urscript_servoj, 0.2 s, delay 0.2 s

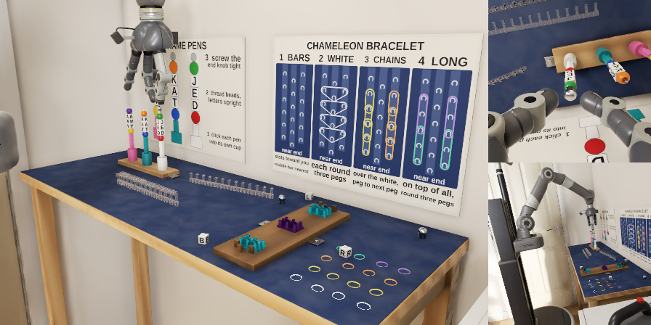R joints -13 29 0 93 -19 67 -74, 622 130 211, 0 0 -100, 36 93 0, 21, tips 0 -24 176, 30 125 157, 0 21 178, -30 125 157. Torso joints 762. Base. Camera -156 -706 336, 78 57 -26, 59 -81 0
servoj([-0.2294, 0.5099, 0.0003, 1.6280, -0.3261, 1.1735, -1.2930])
rq_move(219)
set_thumb([0.000, -0.024, 0.176])
set_index([0.030, 0.125, 0.157])
set_middle([0.000, 0.021, 0.178])
set_ring([-0.030, 0.125, 0.157])
set_torso([0.762])
set_base([0.000, 0.000, 0.0000])

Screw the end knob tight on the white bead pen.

servoj([-0.0921, 0.5325, 0.1770, 1.6065, -0.4302, 1.1817, -2.0356])
set_thumb([0.000, -0.023, 0.176])
set_ring([-0.030, 0.124, 0.157])
set_base([0.000, 0.000, -0.0002])
